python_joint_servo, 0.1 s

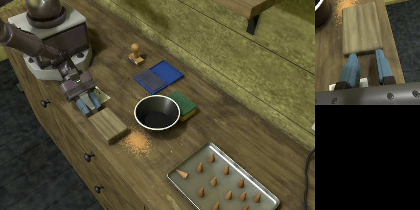R joints 53 73 25 142 -18 -71 138, 314 -53 831, 82 -1 -57, -1 -100 0, 30. Camera 892 -290 1493, -51 45 -74, 65 76 1
arm.servo_j([0.926, 1.276, 0.441, 2.471, -0.312, -1.247, 2.416])
arm.gripper.move(0.030)

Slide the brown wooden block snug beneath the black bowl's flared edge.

arm.servo_j([0.920, 1.273, 0.451, 2.461, -0.299, -1.236, 2.417])
